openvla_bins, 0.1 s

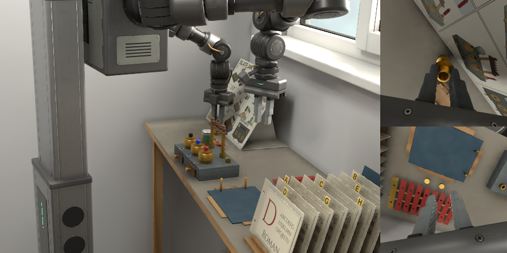R 206 -20 1566, -2 95 30, -77 -21 60, 22. L 110 -24 2205, -2 95 32, 84 19 -51, 18. Base. Camera 701, 3 -95 -30

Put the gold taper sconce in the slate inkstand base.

128 128 128 128 128 128 51 129 120 116 128 128 128 23 128 128 128
